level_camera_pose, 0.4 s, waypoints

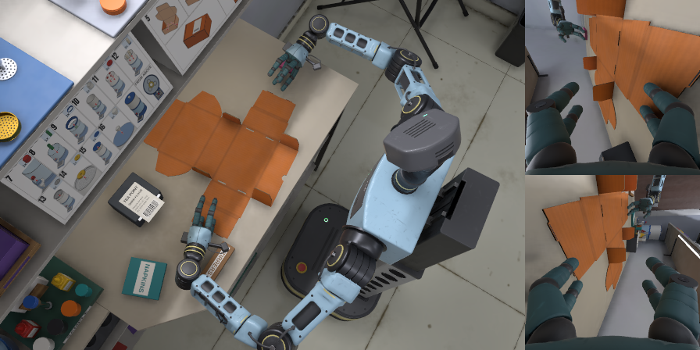R 119 1407 828, -60 33 -73, -21 -94 -26, 90, tips 19 -53 131, 19 53 131, -19 53 131, -19 -53 131. L -97 1432 381, 19 38 91, -8 93 -37, 86, tips 19 50 132, 19 -53 131, -19 -53 131, -19 49 132. Base. Camera 1491, 5 94 33, 100 -5 0
R530852457440533427479406474090t500500500i500500500m500500500r500500500 L476858345519538591492593463086t500500500i500500500m500500500r500500500 B500500500

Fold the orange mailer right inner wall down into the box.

R529858457439526425484403479090t500499499i500501500m500501500r500499500 L476859346520538591492593463095t500509498r500511498
